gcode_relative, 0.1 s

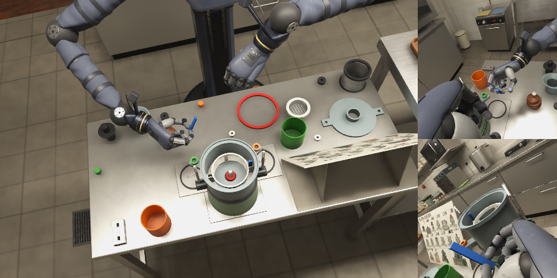R 451 -244 206, 1 95 -32, 100 -1 0, 1, tips 18 34 106, 19 56 108, 7 44 67, -10 41 59, -22 41 54. L 419 -96 359, -29 -17 -94, -50 87 0, 11, tips 15 -28 124, 15 -65 125, 6 -43 74, -10 -40 66, -21 -39 59. Base. Camera 1023 -286 1178, -47 7 -88, 32 94 -9

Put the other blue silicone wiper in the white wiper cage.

T1 G91 G1 X-2.3 Y8.1 Z3.0 A2.4 B-0.2 C2.4 S0.0
T2 G91 G1 X0.0 Y0.0 Z0.0 A0.0 B0.0 C0.0 S11.0
